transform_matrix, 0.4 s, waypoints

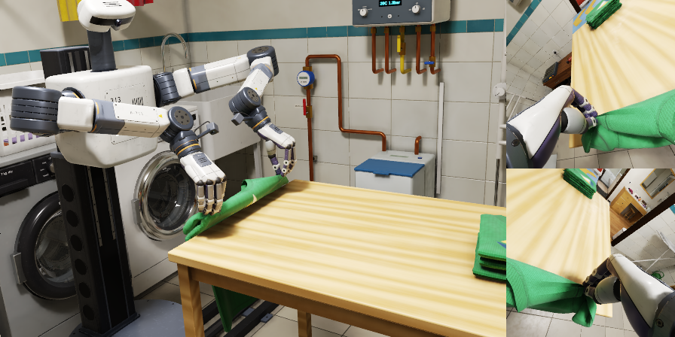R 548 -153 866, 0 0 -100, 98 -21 0, 0, tips 14 39 125, 22 50 126, 4 50 127, -13 47 121, -27 49 109. L 549 159 868, 0 0 -100, -98 -21 0, 0, tips 15 -40 125, 21 -54 126, 6 -53 126, -12 -47 122, -28 -48 109. Base. Camera 1318 -1086 1314, -55 79 -28, 83 55 -7
right matrix: 0.215 0.977 -0.003 0.548 0.977 -0.215 -0.002 -0.153 -0.002 -0.002 -1.000 0.866; gripper: 0.000; thumb: 0.014 0.039 0.125; index: 0.022 0.050 0.126; middle: 0.004 0.050 0.127; ring: -0.013 0.047 0.121; little: -0.027 0.049 0.109
left matrix: 0.206 -0.979 -0.001 0.549 -0.979 -0.206 0.000 0.159 0.000 0.001 -1.000 0.868; gripper: 0.000; thumb: 0.015 -0.040 0.125; index: 0.021 -0.054 0.126; middle: 0.006 -0.053 0.126; ring: -0.012 -0.047 0.122; little: -0.028 -0.048 0.109
base: 0.000 0.000 0.000

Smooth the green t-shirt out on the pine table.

right matrix: 0.214 0.977 0.018 0.599 0.977 -0.214 -0.007 -0.153 -0.003 0.019 -1.000 0.860; thumb: 0.020 0.077 0.105; index: 0.018 0.028 0.114; middle: 0.005 0.037 0.119; ring: -0.012 0.047 0.121
left matrix: 0.206 -0.978 0.019 0.600 -0.979 -0.206 0.006 0.161 -0.002 -0.020 -1.000 0.861; thumb: 0.020 -0.079 0.105; index: 0.019 -0.034 0.116; middle: 0.005 -0.041 0.120; little: -0.027 -0.048 0.109
